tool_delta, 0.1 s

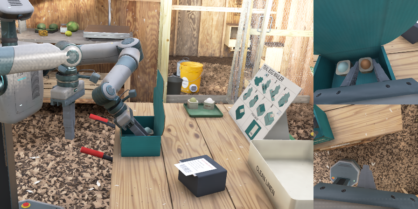R -251 498 1079, 0 100 0, -27 0 -96, 0. L -1 625 1330, 67 74 8, 12 0 -99, 48. Base. Camera 1510, 2 33 94, 100 -5 0

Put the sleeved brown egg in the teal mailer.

R500500500 L499501501500500500515 B500500500
